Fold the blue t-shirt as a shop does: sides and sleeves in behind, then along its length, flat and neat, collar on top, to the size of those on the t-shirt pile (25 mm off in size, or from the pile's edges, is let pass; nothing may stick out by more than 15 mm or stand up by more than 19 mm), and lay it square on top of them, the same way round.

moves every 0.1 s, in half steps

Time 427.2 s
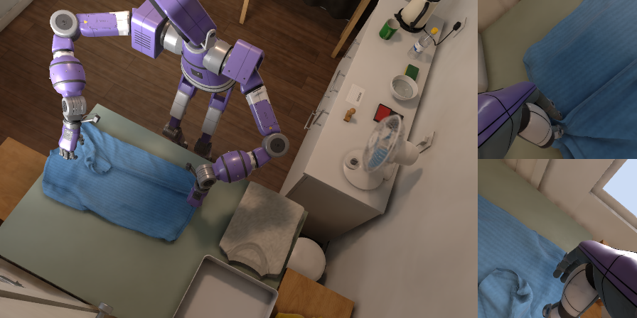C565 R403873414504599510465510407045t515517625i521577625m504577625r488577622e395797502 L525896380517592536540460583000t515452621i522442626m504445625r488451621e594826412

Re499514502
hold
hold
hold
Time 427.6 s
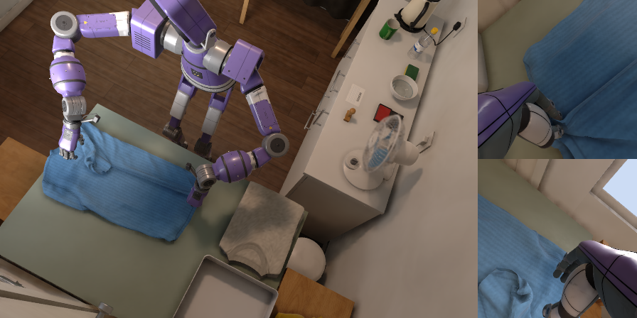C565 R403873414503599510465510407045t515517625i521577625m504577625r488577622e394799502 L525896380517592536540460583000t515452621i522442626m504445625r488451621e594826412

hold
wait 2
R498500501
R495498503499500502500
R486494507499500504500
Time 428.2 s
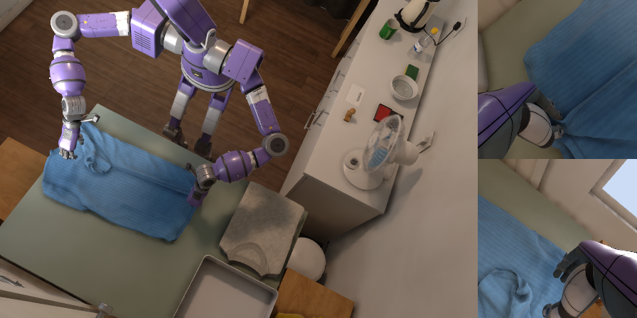C565 R403873414503599509465510407045t515517625i521577625m504577625r488577622e394798503 L525896380517592536540460582000t515452621i522442626m504445625r488451621e594826412

R479490511500502506500
R471486517500504508500e497484518
R465482522497504512500e498476524
R456478526496506514500e497478526
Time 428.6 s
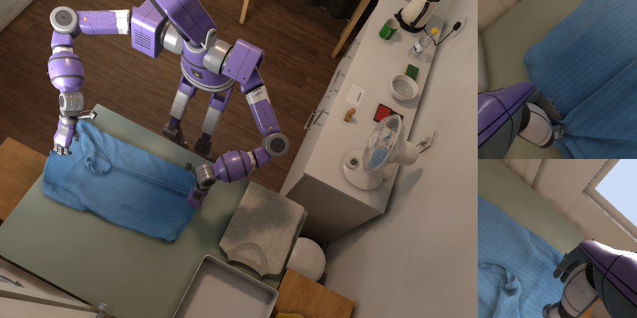C565 R397870417497600508462507408045t515517625i521577625m504577625r488577622e394796506 L525896380517592536540460582000t515452621i522442626m504445625r488451621e594826412

R451476531498506514500e497480534
R449478536498508514500e498480541
R446470540496508515500e499480543
R449474547495510517500e500484548
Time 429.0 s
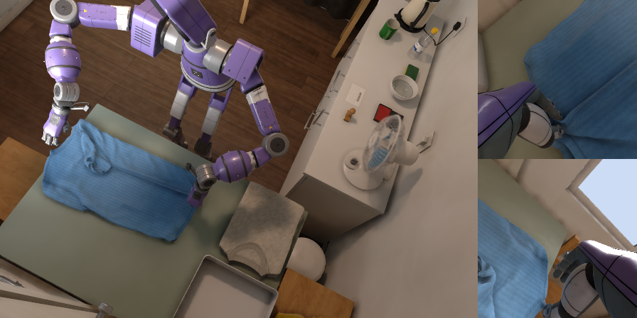C565 R385865425487599507457500410045t515517625i521577625m504577625r488577622e393791514 L525896380517592536540460582000t515452621i522442626m504445625r488451621e594826412

R450474551494510515500e501486558
R453474552492510514500e503490561
R459480553491512512500e505498561
R466484553491512510500e509506562 Le498498499
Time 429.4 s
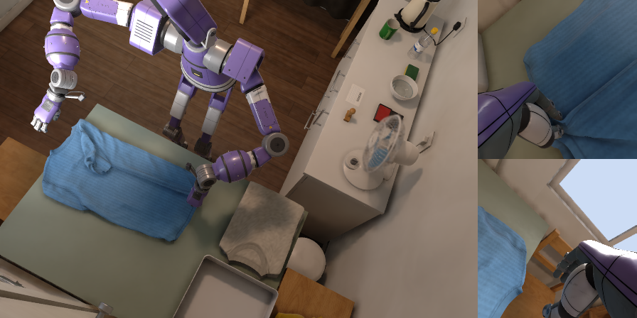C565 R375860435477597502451490414045t515517625i521577625m504577625r488577622e394790527 L525896380517591536540460582000t515452621i522442626m504445625r488451621e594826412

R472488551490512508500e509512560 Le501498498
R485494544488512505500e508526556
R492496537484512504500e511534554
R501504529484512500500e513540547
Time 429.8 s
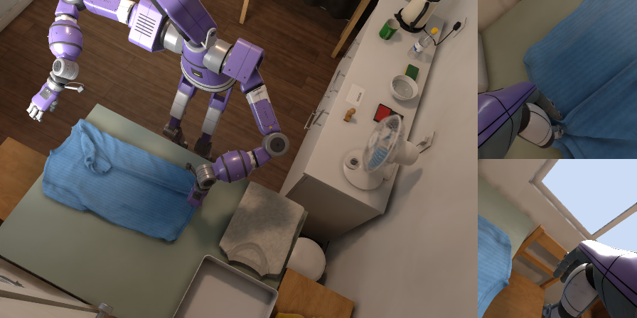C565 R371858444473596495444481419045t515517625i521577625m504577625r488577622e396795539 L525896380517592536540460583000t515452621i522442626m504445625r488451621e594825412

R507510520483514495500e513544538
R513516512483514494500e510534523
R520518503484516490500e504514507
R521524497487518486500e492474483
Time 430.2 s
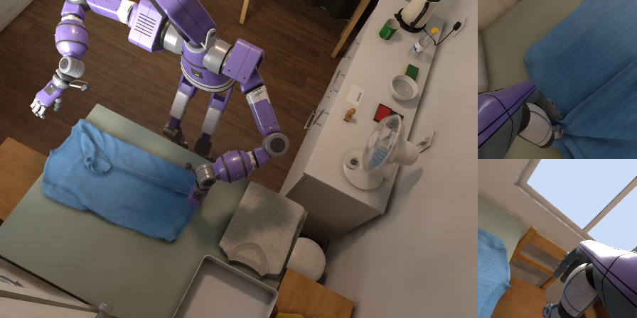C565 R374860447477596486435474429045t515517625i521577625m504577625r488577622e398801545 L525896380517592536540460583000t515452621i522442626m504445625r488451621e594826412

R523532491490520483500e512588503
R524536486492520481500e520630503 Le500502500
R543536470492522475500e520648489
R566534443491520471500e512622454
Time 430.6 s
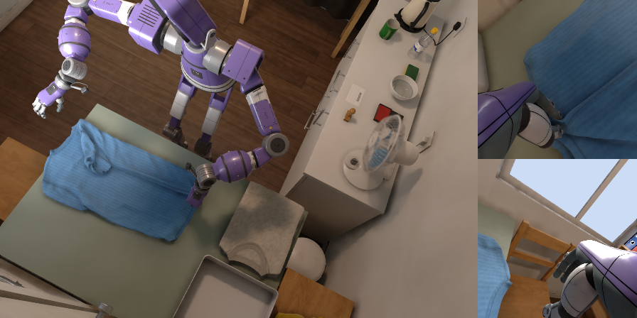C565 R375864449482597483423476440045t515517625i521577625m504577625r488577622e400810546 L524895380517592536540461583000t515452621i522442626m504445625r488451621e594825412

R582566432498518467500e505614427
R574542428500514475500e500574421
R562526444503510482500e498544429
R551514455504508486500e498524437
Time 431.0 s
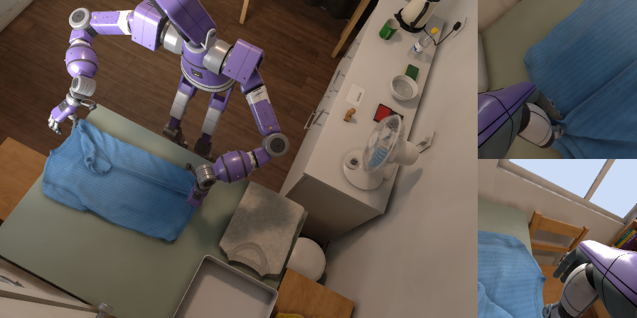C565 R390875436499599485414491449045t515517625i521577625m504577625r488577622e400827532 L525896380517592536540460583000t515452621i522442626m504445625r488451621e594826412

R553510456505506489500e498520435
R551500453506504493500e499512434
R551496453507502496500e499506432
R546490456506500500500e499498434
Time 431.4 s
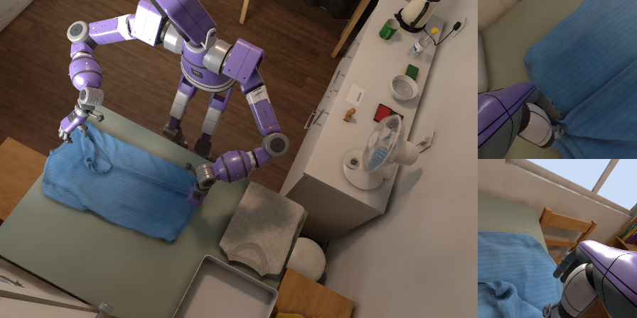C565 R401875427504599489412499452045t515517625i521577625m504577625r488577622e400830518 L525896380517592536540460583000t515452621i522442626m504445625r488451621e594826412

R541486461506498502500e498492437
R536484464505498503500e499488442
R533482467505500505500e500486446
R528482472504500507500e502484451
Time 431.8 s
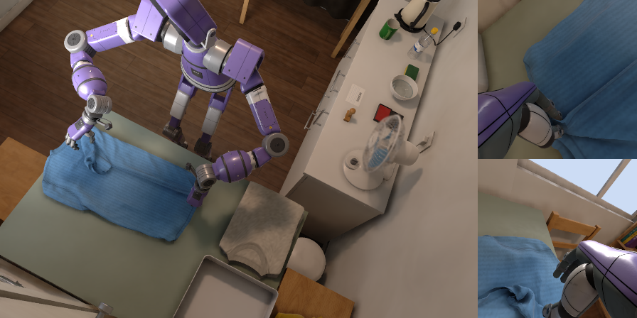C565 R409872420502600493412498452045t515517625i521577625m504577625r488577622e400828505 L525896380517592536540460583000t515452621i522442626m504445625r488451621e594826412

R523482477504498507500e501484457
R518480480502498507500e501482463
R514486485503500505500e502484469
R511486488503500505500e502484476
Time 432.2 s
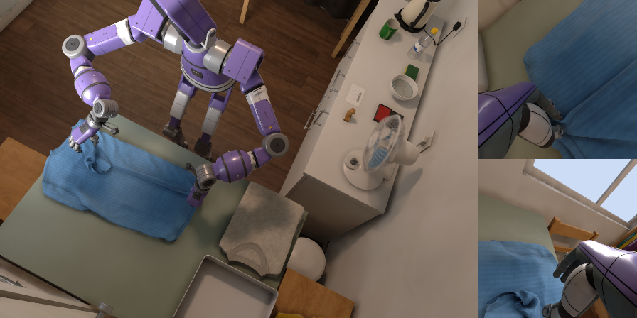C565 R413869415497600495413495451045t515517625i521577625m504577625r488577622e401824497 L525896380517592536540460583000t515452621i522442626m504445625r488451621e594826412

R508490492503500505500e501490480
R506492493e502492486
R503496497501500502500
hold
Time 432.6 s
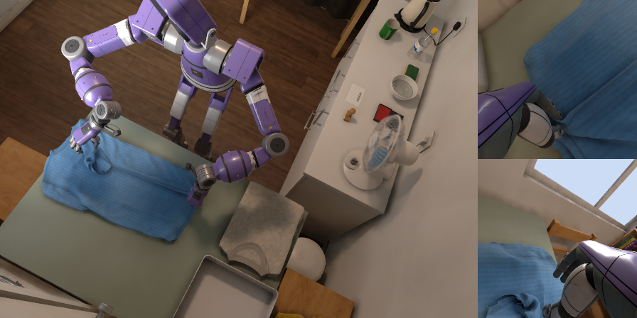C565 R414867414494600497413493451045t515517625i521577625m504577625r488577622e401823494 L525896380517592536540460583000t515452621i522442626m504445625r488451621e594826412

hold
hold
R502520499498508499500t500502500i500498500m500497500r500498500
R504540499498518499500t500507499i500497500m500498500r500496500
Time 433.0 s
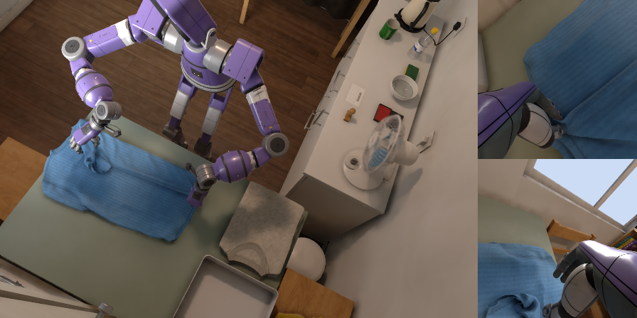C565 R414868414494600497412493453044t515517625i521576625m504577626r488577622e401823494 L525896380517592536540460582000t515452621i522442626m504445625r488451621e594826412

R507552498500522500500t500503500i500498500m500498500r500498500
R505550497500524500500t500504500i500498500m500498500r499496500
R505550497500524500500t501514498i500492499m500495499
R506550500500522500500t500504500i500495500m500495500r500495500
